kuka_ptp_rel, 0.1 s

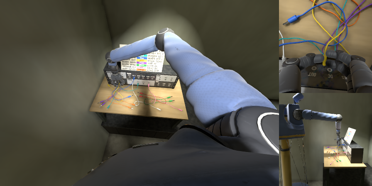R joints 86 16 -113 78 -65 -3 83, 859 -24 75, 7 -2 -100, 34 94 0, 3, tips 0 -15 159, 15 9 160, -15 11 161. Torso joints 909. Head -19 53. Camera 128 -10 858, 57 -20 -80, -32 -95 1

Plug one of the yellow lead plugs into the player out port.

PTP_REL {A1 -0.32, A2 0.61, A3 -0.31, A4 0.16, A5 0.46, A6 -0.43, A7 0.67}
GRIP(0.0)
